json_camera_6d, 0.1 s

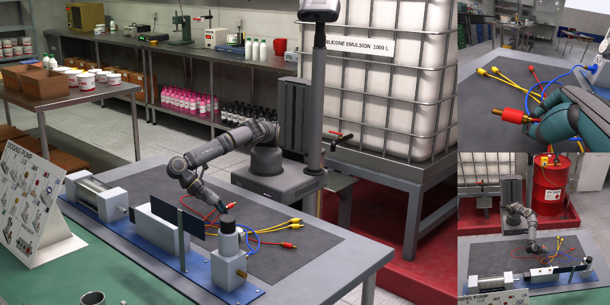R -14 198 1695, 50 66 55, 50 30 -81, 0, tips 12 36 103, 15 43 104, 5 37 54. Base. Camera 1696, -2 -94 -34
{"arm": {"position": [-0.014, 0.198, 1.695], "rotation": [0.703, -0.687, 0.182, 0.500, 0.297, -0.813], "gripper": 0.000, "thumb": [0.012, 0.036, 0.103], "index": [0.015, 0.043, 0.104], "middle": [0.005, 0.037, 0.054]}, "base": [0.000, 0.000, 0.000]}

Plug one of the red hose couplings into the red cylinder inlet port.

{"arm": {"position": [-0.046, 0.174, 1.713], "rotation": [0.780, -0.621, 0.074, 0.309, 0.279, -0.909], "gripper": 0.000, "thumb": [0.012, 0.036, 0.105], "index": [0.014, 0.043, 0.106], "middle": [0.005, 0.037, 0.062]}, "base": [0.000, 0.000, 0.000]}
